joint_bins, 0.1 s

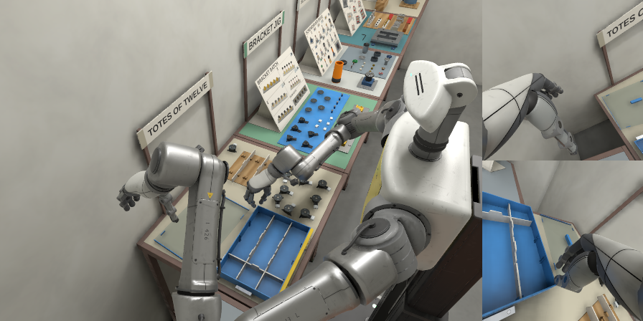R joints 25 47 -62 125 18 -57 40, 501 -102 86, 6 4 -100, 76 65 7, 14, tips 16 36 134, 25 66 136, 7 65 135, -10 43 71. L joints 55 66 -21 126 67 -102 57, 601 306 490, 0 0 -100, -100 0 0, 104, tips 9 10 133, 25 -112 135, 6 -113 135, -11 -113 131. Torso joints 831. Base. Camera 185 668 1133, 32 -64 -70, -91 -41 -3

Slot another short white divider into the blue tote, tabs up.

122 132 137 126 123 126 139 35 128 128 128 128 128 128 128 128 128 128 128 128 128 128 128 128 128 128 128 255 128 128 128 128 128 128 128 128 128 128 128 128 128 128 128 128
